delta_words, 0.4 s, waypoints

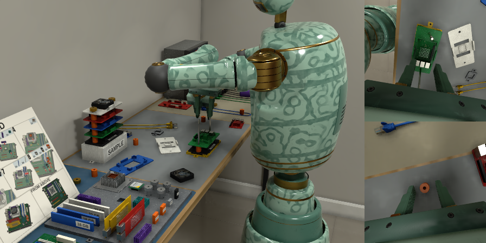R 98 668 1917, 16 93 35, 92 -1 -39, 43. L 86 552 1618, -1 100 0, -92 -1 38, 38. Base. Camera 698, 0 34 94, 100 -1 0

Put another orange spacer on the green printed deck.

R left 1 down 7 tipaway 0 L left 73 up 38 away 15 tipnear 6 tipleft 2 open 3 B500500500
